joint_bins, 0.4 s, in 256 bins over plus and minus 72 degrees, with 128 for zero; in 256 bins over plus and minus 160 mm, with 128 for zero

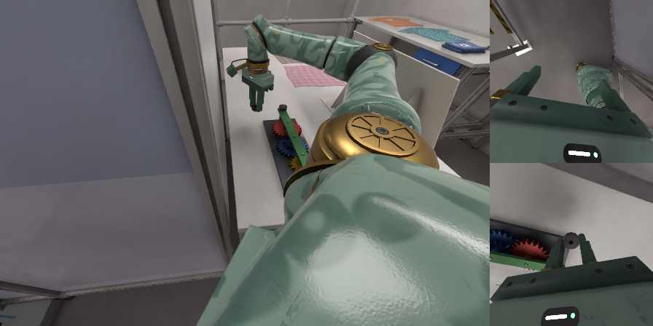R joints 102 95 -86 91 -129 115 75, 381 -604 937, -1 -1 -100, 89 -46 0, 28. L joints 2 132 0 119 145 -73 44, 409 389 998, 1 0 -100, 0 -100 0, 110. Torso joints 246. Base. Head -62 48. Camera 143 -70 1278, 31 -59 -74, -88 -47 0

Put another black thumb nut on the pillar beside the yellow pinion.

127 134 139 135 121 143 95 34 128 128 128 128 128 128 128 255 128 128 128 128 128 128
